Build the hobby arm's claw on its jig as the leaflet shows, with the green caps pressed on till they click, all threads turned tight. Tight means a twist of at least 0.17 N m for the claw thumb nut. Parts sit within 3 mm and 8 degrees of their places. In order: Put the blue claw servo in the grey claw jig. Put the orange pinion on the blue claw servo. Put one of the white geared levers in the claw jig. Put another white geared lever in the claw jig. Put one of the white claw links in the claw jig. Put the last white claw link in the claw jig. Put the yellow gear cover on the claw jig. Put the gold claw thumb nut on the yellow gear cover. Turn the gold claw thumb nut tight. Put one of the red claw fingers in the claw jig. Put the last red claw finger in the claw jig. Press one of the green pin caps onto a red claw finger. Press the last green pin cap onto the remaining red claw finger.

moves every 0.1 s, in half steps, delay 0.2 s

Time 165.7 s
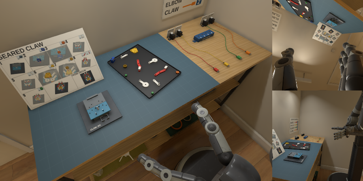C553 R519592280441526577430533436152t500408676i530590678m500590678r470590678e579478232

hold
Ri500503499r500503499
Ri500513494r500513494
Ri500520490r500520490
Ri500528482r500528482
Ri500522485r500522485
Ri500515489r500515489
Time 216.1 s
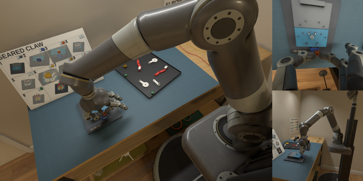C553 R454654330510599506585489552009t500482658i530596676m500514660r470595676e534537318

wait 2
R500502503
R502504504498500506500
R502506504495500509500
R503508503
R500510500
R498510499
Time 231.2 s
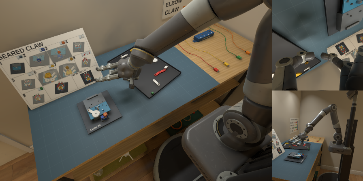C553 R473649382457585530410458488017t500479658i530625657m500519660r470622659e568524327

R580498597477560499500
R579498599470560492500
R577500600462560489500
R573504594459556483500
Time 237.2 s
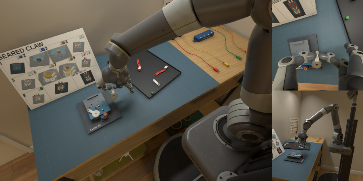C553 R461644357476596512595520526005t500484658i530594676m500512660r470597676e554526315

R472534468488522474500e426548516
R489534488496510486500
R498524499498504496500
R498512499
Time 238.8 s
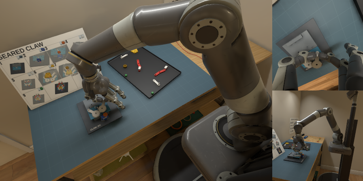C553 R452653346506600500600494494005t500484658i530594676m500512660r470597676e531539318

R500510500
R500510500
R500510500
R500510500
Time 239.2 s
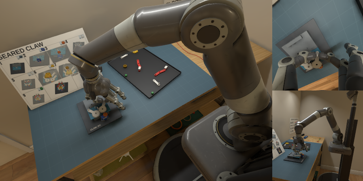C553 R452655346504600501600496494005t500484658i530594676m500512660r470597676e531539318

R500508500
R500508500
hold
R500500500
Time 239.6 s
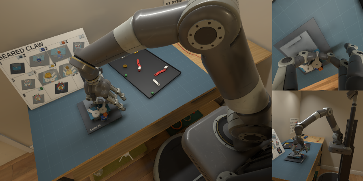C553 R452657346504600501600496494005t500484658i530594676m500512660r470597676e530539319

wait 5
Rm500489494r500499500
Rt500504498m500494497
R501498498t500499500m500500501r500501500
Rt500498500m500502500r500501500
Rt500497500m500503500
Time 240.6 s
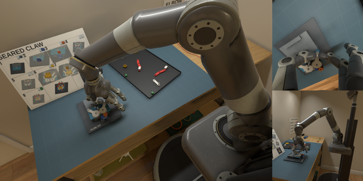C553 R451658346504600501600496494005t500484658i530594676m500512661r470596676e530539319

Rt500497500i500504498m500504500r500503498
Ri500515492m500503500r500514492
R502498501i500519489r500515491
R502490501i500519488r500516490
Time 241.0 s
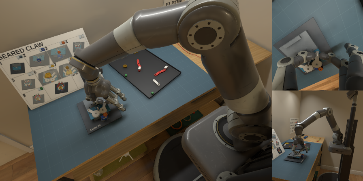C553 R452657346504600501600496494011t500481658i530596675m500515661r470598675e530539318

R502478501t500498500i500515490m500503500r500513491
R504454501502498504500i500511492r500512491
R512438505504496511500t500498500i500508494r500508493
R531444513509492523500
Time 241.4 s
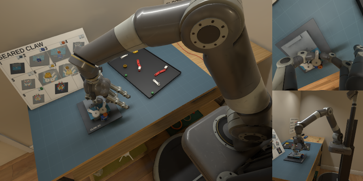C553 R452654346504600501600497494014t500480658i530618662m500518661r470618663e531539318

R548460520514488533500m500500499r500503497
R563476525519486540500i500501499m500500499
R566492527522484539500
R570500528524484536500
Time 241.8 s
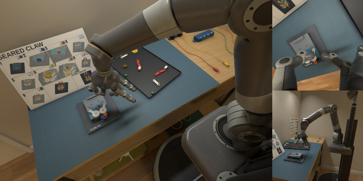C553 R459643350483598509599517502017t500479658i530624658m500519660r470624658e548528315

R578502535527484531500
R585500539529482522500
R587500540526482506500
R584500540521482491500
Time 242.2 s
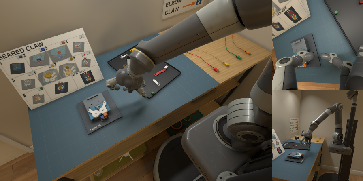C553 R475643358456587522589540521017t500479658i530624657m500519660r470624657e572521309

R584500543517484483500
R583500545513484479500
R581498543503484466500
R579498546493482452500
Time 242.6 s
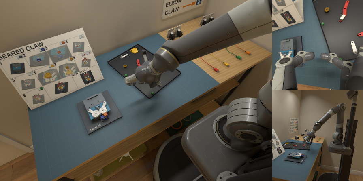C553 R494643367457585529587530539017t500479658i530624657m500519660r470624657e586520305

R578502548486482446500
R576512546480482446500
R566532540478484452500
R549550532480488462500
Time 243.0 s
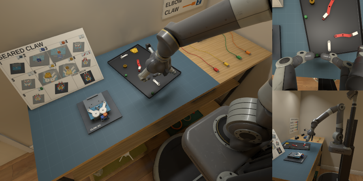C553 R513643376484597520586503551017t500479658i530624657m500519660r470624657e585520307

R530560520487494476500
R515560510493498486500
R506540502e459512517
R502520501
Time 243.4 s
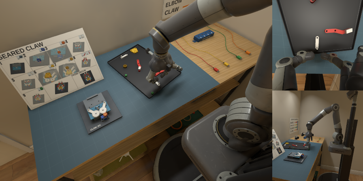C553 R523655382507600507581491558017t500479658i530624657m500519660r470624657e568522317

R500506500
R500502500500500500500
R500500500
hold
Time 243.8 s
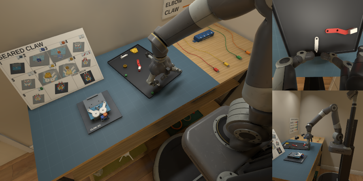C553 R523659382508599506581490558017t500479658i530624657m500519660r470624657e563524320

hold
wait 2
R500506500
R500516500
R499526502
